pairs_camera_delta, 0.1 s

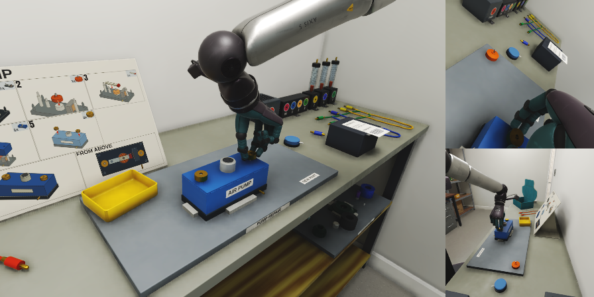R 61 6 599, -6 89 45, 73 -27 63, 21, tips 14 28 125, 23 64 126, 6 64 126, -10 40 66, -22 39 59. Camera 369, 5 -89 -45

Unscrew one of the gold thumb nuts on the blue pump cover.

position x=+0 y=+1 z=+0 rotation rx=+0.7 ry=-12.7 rz=-6.7 grip=-16 thumb thumb_x=+1 thumb_y=+2 thumb_z=-1 index index_x=+0 index_y=-4 index_z=+0 middle middle_x=+0 middle_y=-4 middle_z=+0 ring ring_x=+0 ring_y=+0 ring_z=+0 little little_x=+1 little_y=+0 little_z=-1
